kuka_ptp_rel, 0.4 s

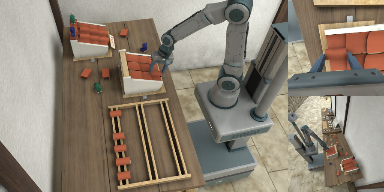R joints 32 4 -3 134 15 31 46, 382 -189 88, 25 -1 -97, 97 -5 25, 62. Torso joints 409. Base. Camera 690 795 1169, -14 -60 -79, -97 23 1

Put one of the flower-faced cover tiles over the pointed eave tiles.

PTP_REL {A1 -0.13, A2 0.01, A3 -0.06, A4 -0.21, A5 -0.50, A6 0.43, A7 0.58}
GRIP(77.1)
